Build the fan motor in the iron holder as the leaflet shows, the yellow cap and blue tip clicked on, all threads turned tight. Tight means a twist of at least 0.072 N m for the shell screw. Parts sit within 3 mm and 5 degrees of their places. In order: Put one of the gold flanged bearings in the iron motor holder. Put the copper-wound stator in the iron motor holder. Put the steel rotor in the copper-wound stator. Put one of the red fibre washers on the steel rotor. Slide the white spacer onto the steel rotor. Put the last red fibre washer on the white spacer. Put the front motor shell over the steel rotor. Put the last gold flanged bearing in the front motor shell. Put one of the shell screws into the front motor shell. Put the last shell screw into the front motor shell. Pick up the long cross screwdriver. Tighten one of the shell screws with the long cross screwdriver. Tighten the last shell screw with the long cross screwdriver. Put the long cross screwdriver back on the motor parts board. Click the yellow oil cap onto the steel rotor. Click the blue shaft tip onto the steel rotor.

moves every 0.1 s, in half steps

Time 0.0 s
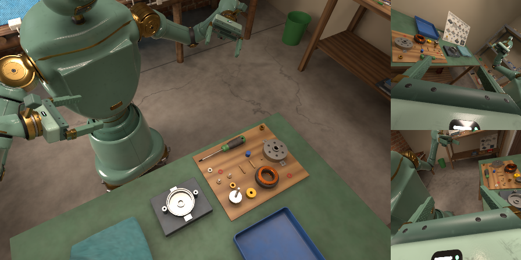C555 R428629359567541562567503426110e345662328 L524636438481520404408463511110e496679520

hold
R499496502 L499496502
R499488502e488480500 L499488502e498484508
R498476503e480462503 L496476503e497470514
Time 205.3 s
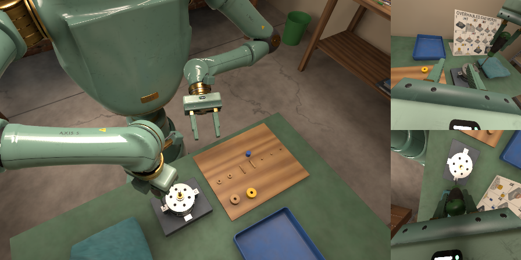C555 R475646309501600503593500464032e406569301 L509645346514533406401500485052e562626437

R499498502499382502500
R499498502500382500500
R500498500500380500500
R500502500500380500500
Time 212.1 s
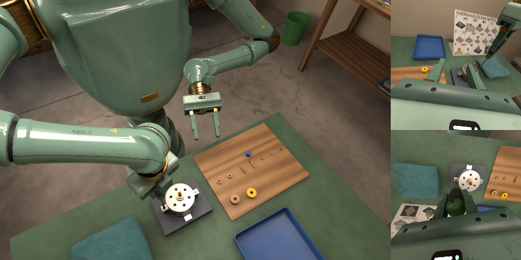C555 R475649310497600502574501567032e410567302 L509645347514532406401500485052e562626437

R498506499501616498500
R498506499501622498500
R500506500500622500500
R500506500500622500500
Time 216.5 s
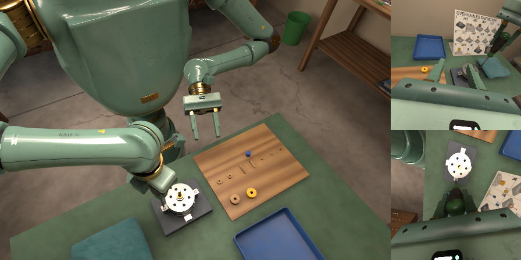C555 R475646309502600503583500445032e405571301 L509645346514533406401500485052e562626437

R499498502499380502500
R499498502497380501500
R499500502500382500500
R500500500500380500500
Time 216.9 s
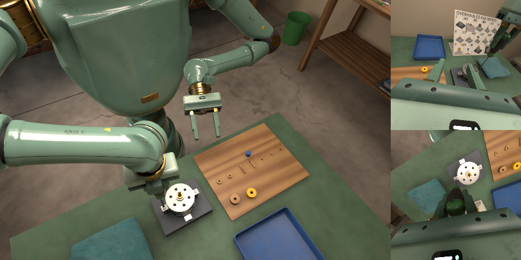C555 R475646310498600504592500539032e408566302 L509645347514533406401500485052e562626437

R500504500499388502500
R499510502499430502500
R499514502500474500500
R499514502500502500500
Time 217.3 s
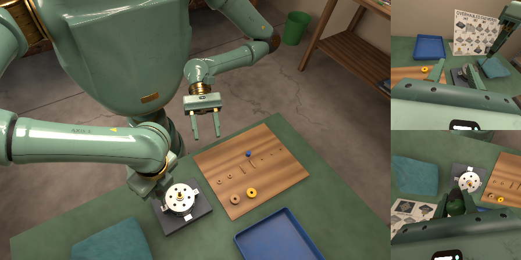C555 R475648310496600502560500580032e410565302 L509645347514533406401500485052e562626437

R500510500500520500500
R500508500500556500500
R498508499500592500500e484524496
R498508499501610498500e478530495
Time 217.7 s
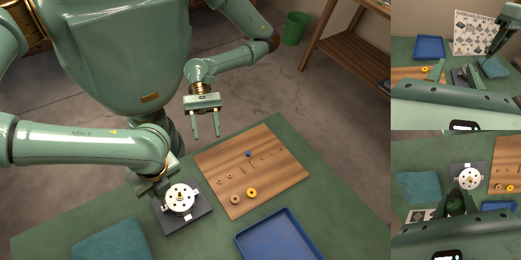C555 R475649310497600503585501553032e409568302 L509645347514532406401500485052e562626437

R498508499501614498500
R498508499501614498500
R500508500500614500500
R500508500500614500500
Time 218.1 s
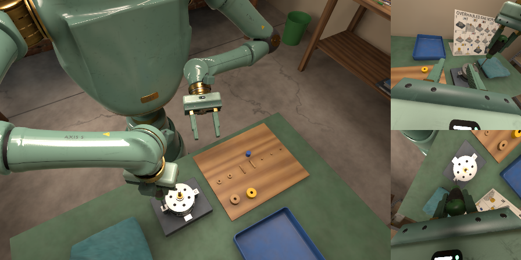C555 R475649310501600504597500474032e406572301 L509645347514532406401500485052e562626437

R498508499500614500500
R498508499501614498500
R498508499501616498500
R498508499501614498500
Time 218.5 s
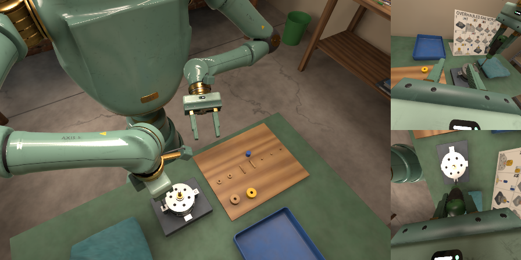C555 R475649310503600502556500417032e404576301 L509645347514532406401500485052e562626437

R498508499500614500500
R499508497500614500500
R498508499500614500500e496536503
R498508499498616499500
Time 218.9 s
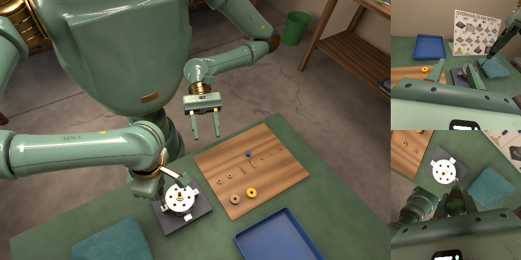C555 R476649310503600499468500405032e403581301 L509645347514532406401500485052e562626437

R498508499498616499500
R498508499501614498500
R498508499501614498500
R498508499500614500500
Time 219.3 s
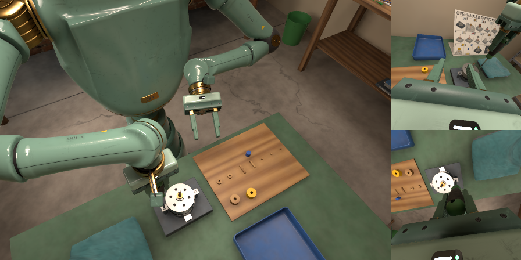C555 R475649310501600496409499459032e403587302 L509645347514532406401500485052e562626437

R500508500500614500500
R498508499500614500500
R498508499500612500500
R498508499500594500500
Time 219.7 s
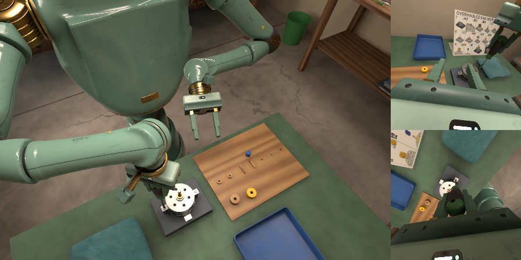C555 R476649310498600497407499537032e405592303 L509645347514532406401500485052e562626437

R498508499498570499500
R498508499500538500500
R498508499500516500500
hold
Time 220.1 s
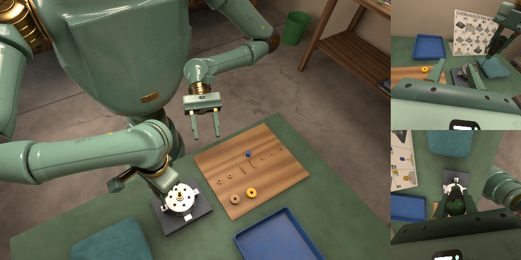C555 R476649310497600497423499564032e405594304 L509645347514532406401500485052e562626437

hold
R498496499
R498478499500500500500
R500448500500496500500
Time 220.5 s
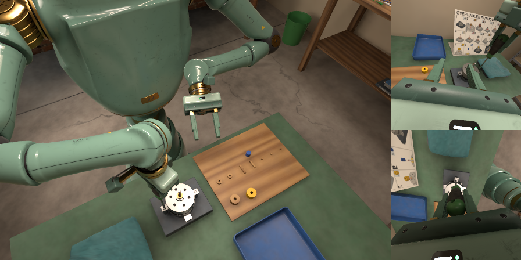C555 R475646309497600497423499564032e405594304 L509645346514533407401500485052e562626437

R503422504500490500500
R510418510500482500500
R522420514500476500500
R541432525500470500500
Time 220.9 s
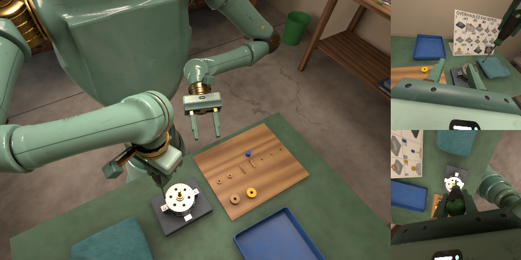C555 R479629311497600497415500553032e408583302 L509645346514533406401500485052e562626437

R560448536500464500500
R578466548500456500500
R589482554500452500500
R590504557500452500500
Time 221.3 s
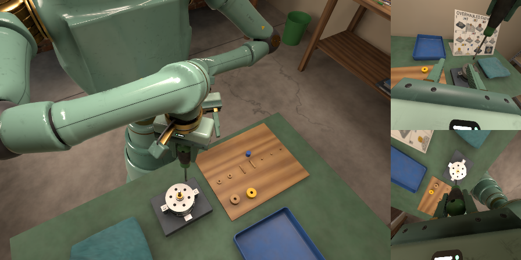C555 R495624321498600496403498523032e424575305 L509645346514533406401500485052e562626437

R585522552499454497500e583512537
R571542542499460497500
R554560530501466498500 L498500499
R534572517503472499500 L500502491
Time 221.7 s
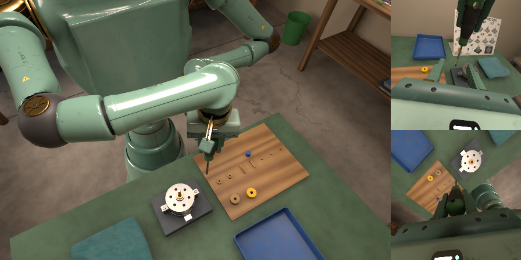C555 R508632329499600496400498497032e439579313 L509645346514533407401500485052e562626437

R517576507503478499500 L502506480
R504562500503486499500 L504512463
R499542497 L505516450
R499520497501498498500 L505518446
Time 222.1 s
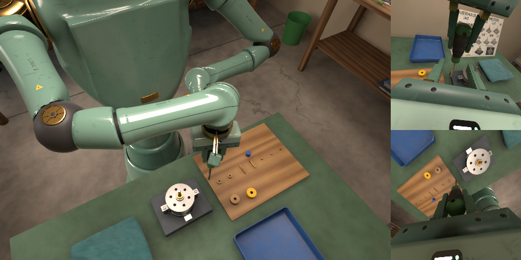C555 R511645330499600498401499486032e441586315 L510648338514532406401500485052e562627432

R498506499500498500500 L506518448e496498461
L504514459
L505510471
L502508480
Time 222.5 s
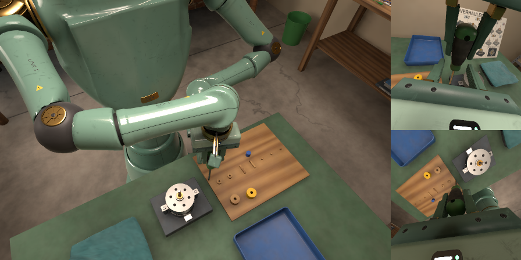C555 R511645330499600498401499485032e440587315 L512651329514532406401500485052e561627425

L502504485500500500460
L500502491500500500460
L501500498500500500462
hold
L500500500
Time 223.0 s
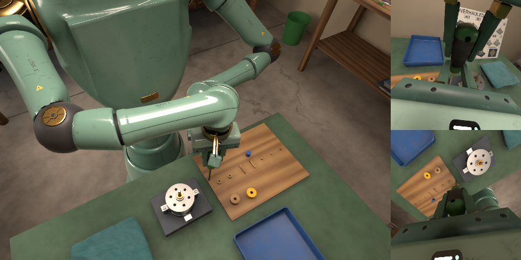C555 R511645330499600498401499485032e440587315 L512651328514532406401500485026e560627424

hold
hold
R499498502500500500527
hold
hold
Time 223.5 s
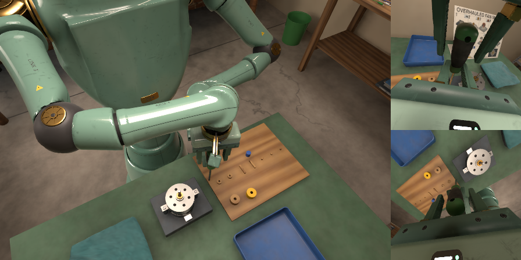C555 R511645330499600498401499485059e440587315 L512652328514533407401500485026e560627424

hold
R500494500
R499482502
R499460502 L502500505501498503500
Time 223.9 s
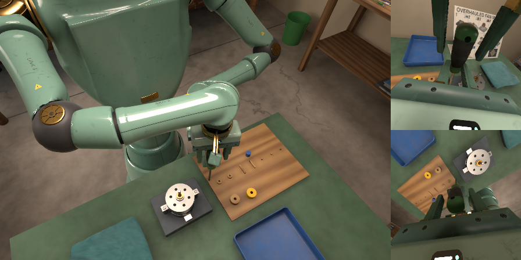C555 R511643330499600498401499485059e440586315 L512652328514533407401499485026e560627424

R499436502 L506504510503494506500
R497424501 L513510521507484516500
R494424499 L520516534513474526500
R484440491498498499500 L525522546517466535500
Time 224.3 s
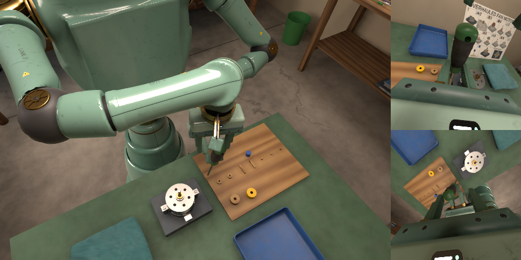C555 R510627329500600498401499485059e440577314 L515654333521542412405487471026e559629427

R467460482497496498500 L531526551520460538500
R448480471496494500500 L532528554521458541500
R434496463494494499500e438502468 L528530552522456542500
R421508456492492498500 L526532551522456542500
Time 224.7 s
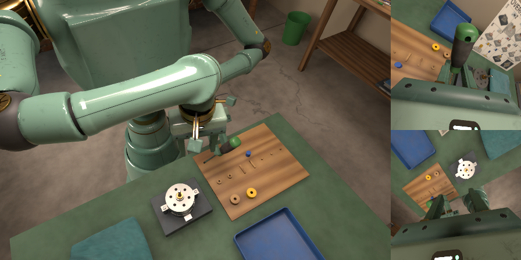C555 R498624323501600494402500481059e430573308 L521661344529562427426467442026e555633436

R414514450492492498500 L523532549522458542500e484514525
R408512447489492499500 L520534546522458542500e484510521
R406514448489490499500 L518536542523456540500e481512517
R406514448489490499500 L514536540522456542500
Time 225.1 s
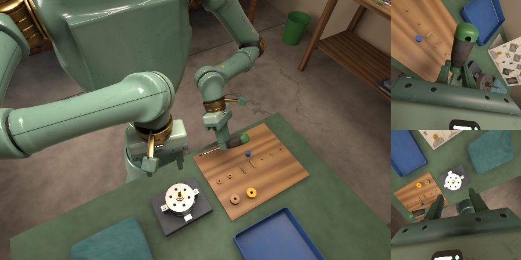C555 R482627313504599487403501475059e409574302 L525667352527579445454460420026e552636441

R406514448492492498500 L512536536522458542500
R407512446492492498500 L511538534522458542500
R407512446489490499500 L508538532522458542500
R406512448489490499500 L507536533522458542500
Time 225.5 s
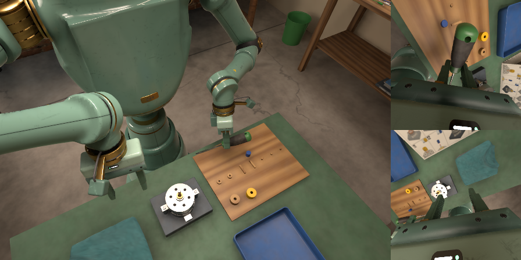C555 R460630300508598480406501467059e386575302 L528676360511594467499467406026e550637444

R407512449489490499500 L507534533522458542500
R411512450491492500500 L506534531522460542500
R418510454492492498500 L507532529522460539500
R434508463494494499500 L506532526519464536500
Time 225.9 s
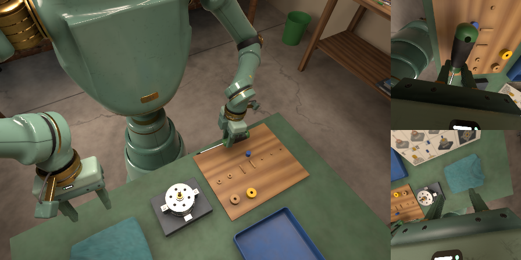C555 R442632290511596475408500461059e365576308 L529683367489598483534487407026e551636446

R455506475494496499500 L503534523516470529500
R476504486 L504542518512478523500
R491500495 L501552510507488513500e480514507
L500550504502494505500e475518504
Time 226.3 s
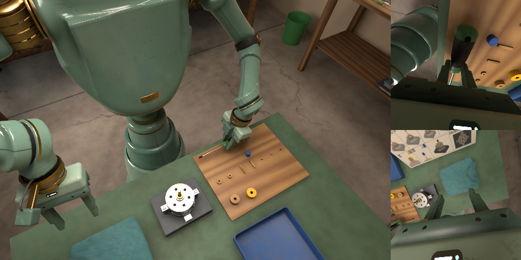C555 R437633287512596473408500460059e359577311 L529693370477597488547500412026e549637448

L501538503
L500526500
L499520502
L499512502
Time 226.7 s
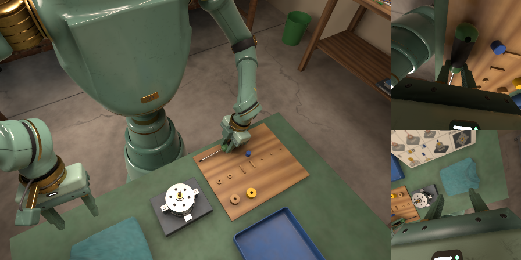C555 R437633287512596473408500460059e359577311 L530698370477597487548500412026e546639449

hold
L500502500
hold
hold
L500500500
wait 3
L500500500500500500519
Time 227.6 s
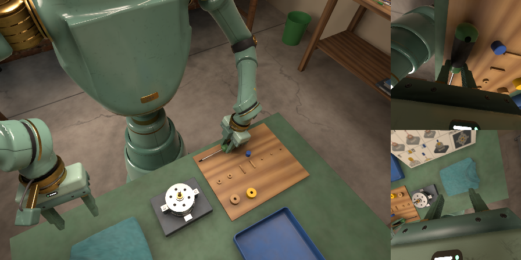C555 R437633287511596473408500460059e359577311 L529699370477597487548500412026e546639449

hold
hold
hold
L500494500
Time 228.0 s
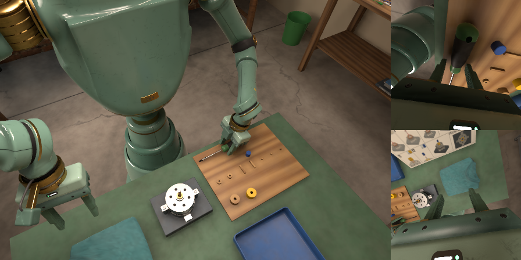C555 R437633287511596473408500460059e359577311 L530699370477596487548500412045e546639449

L500482500
L500466500
L500450500500502500500
L502446497499506497500
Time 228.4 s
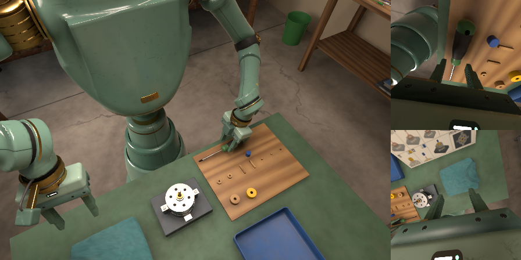C555 R437633287511596473408500460059e359577311 L530692370477597487548500412045e549637449

L507456488498516495500
L510474478498528492500
L513488468495538488500
L517496461493548484500e498506458
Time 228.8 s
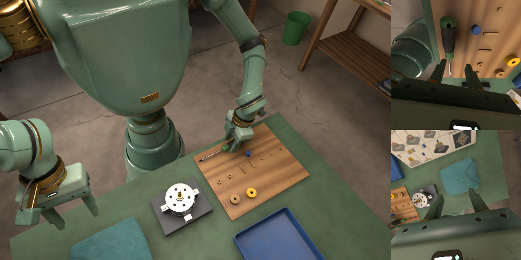C555 R437633287511596473408500460059e359577311 L531686365481598489530495405045e552635443

L520496456490556481500
L520496452491560479500
L521496450489562478500
L522498448489562478500
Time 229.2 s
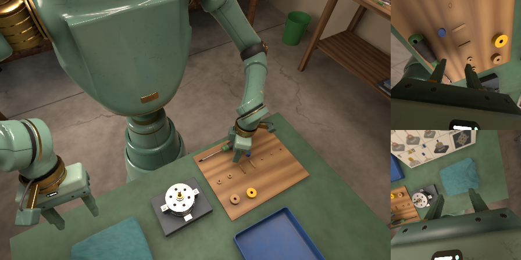C555 R437633287511596473408500460059e359577311 L536685355491599488486487402045e552636433

L521498450489562478500
L519496449489562478500
L520494447489562478500e496496466
L522494448491562479500e497496469
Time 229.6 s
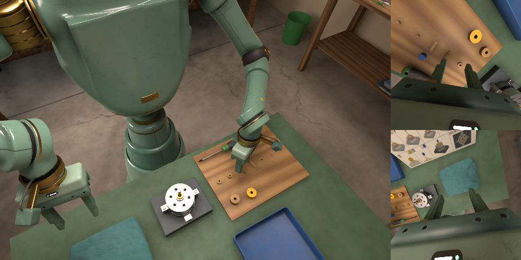C555 R437633287511596473408500460059e359577311 L540685344500599483443487419045e552634425

L519496449490562481500
L518496451490560481500
L516496454490554481500
L514498458491548483500
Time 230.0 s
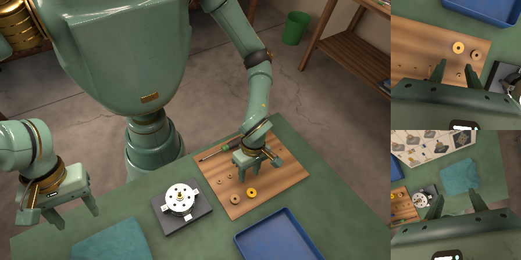C555 R437633287511596473408500460059e359577311 L545684333506597475410494456045e553632418

L514504458492542486500
L515508460492534489500
L513514468495520493500
L508514477497508496500
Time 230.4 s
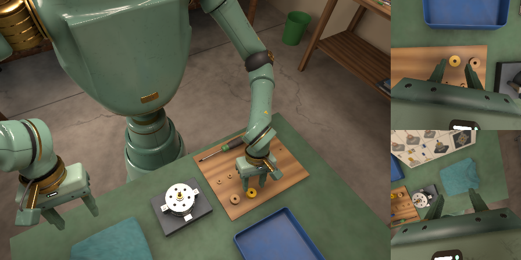C555 R437633287511596473408500460059e359577311 L547687325507595470403500475045e553631414

L502508488
hold
L502498501500500500500
hold
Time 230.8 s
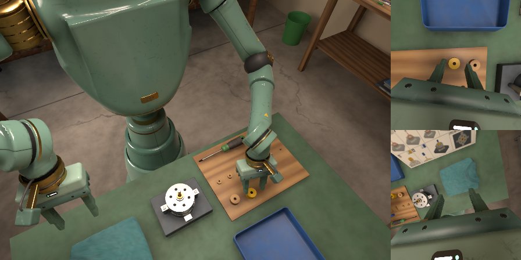C555 R437633287511596473408500460059e359577311 L548687324507595470403500476045e552631412

hold
L499512502
L500526504
L500538504
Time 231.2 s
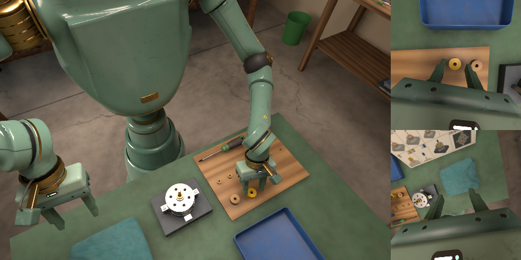C555 R437633287511596473408500460059e359577311 L548691324507595470403500476045e552631412

L501544503
L499536502
L499522502
hold
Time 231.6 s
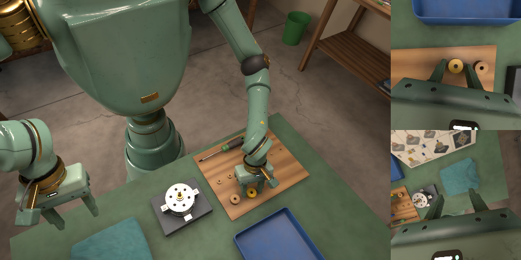C555 R437633287511596473408500460059e359577311 L548698324507595470403500476045e550633412

L500502500
hold
L500500500500500500460
L500498500500500500460
L499498502500500500463
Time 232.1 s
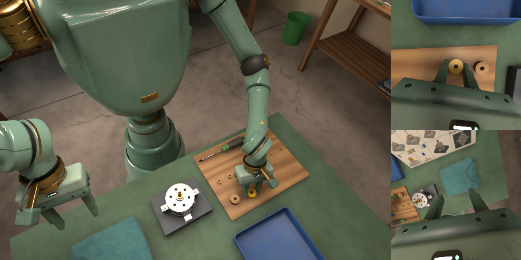C555 R437633287511596473408500460059e359577311 L548698324507595470403500476032e550633412

hold
hold
hold
L502486501
L500470500
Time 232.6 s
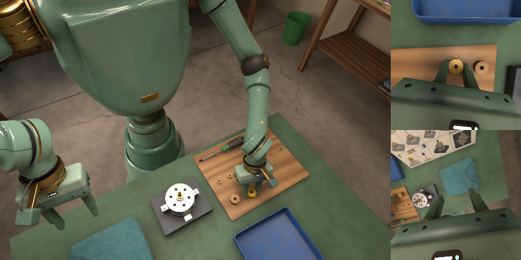C555 R437633287511596473408500460059e359577311 L548697324507595470403500476032e550633412

L500446500
L496424500500502500500
L480412498e513488498
L463412497500504500500
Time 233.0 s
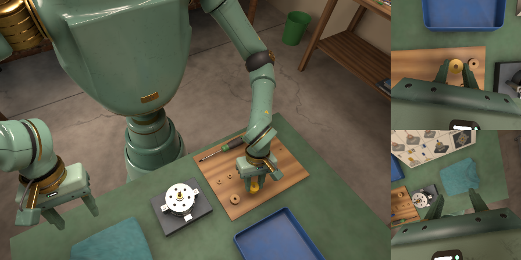C555 R437633287511596473408500460059e359577311 L546682324507595469403500477032e553630413

L437426495500508500500
L419442494502510501500
L399454492502512501500
L387460490500514500500
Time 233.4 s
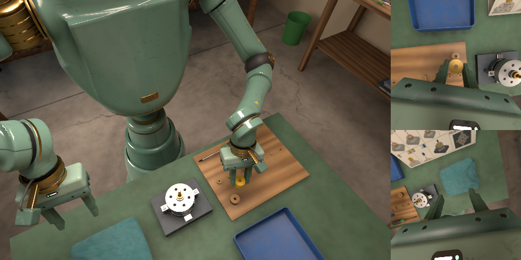C555 R437633287511596473408500460059e359577311 L531669323505595469401500483032e551629407

L380464490500514500500
L380464490500514500500e449506449
L389468493500514500500e447506452
L403472494500512500500
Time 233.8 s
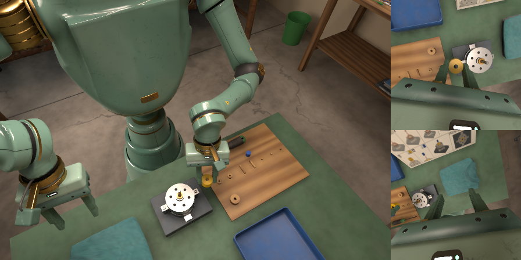C555 R437633287511596473408500460059e359577311 L506662321502595469400500494032e541631397

L414482494500508500500
L422492496501508503500
L442502497
L464508498
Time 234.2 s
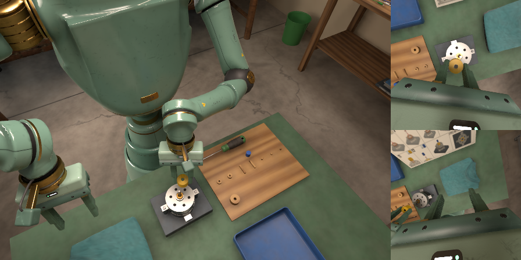C555 R437633287511596473408500460059e359577311 L490660320500595469400500499032e533630390

L484508500
hold
L500500500
hold
L501500498
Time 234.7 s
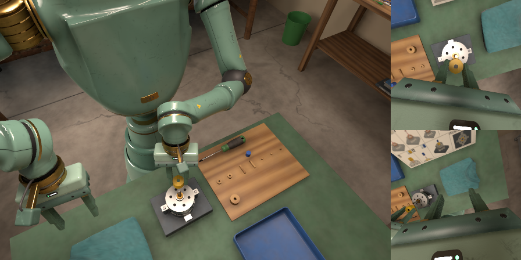C555 R437633287511596473408500460059e359577311 L488661320500595469400499499032e532631390

L501500489
L503502479
L502506476498500499500
L501510482
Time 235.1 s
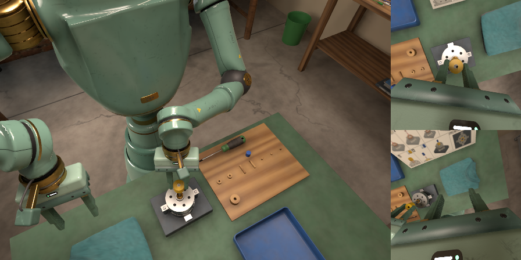C555 R437633287511596473408500460059e359577311 L488662316500595469400500499032e531630388

L499512490
L499514497
L499524502
L502536501
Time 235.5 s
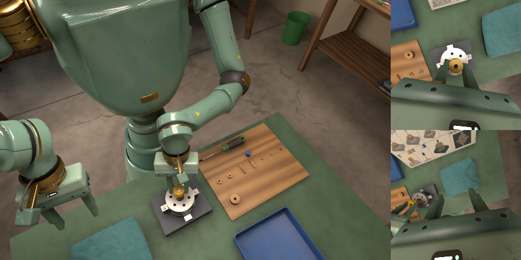C555 R437633287511596473408500460059e359577311 L488665314500595468400500499032e530630389

L502546501
L499548502e492514514
L499538502e491514511
L499526502
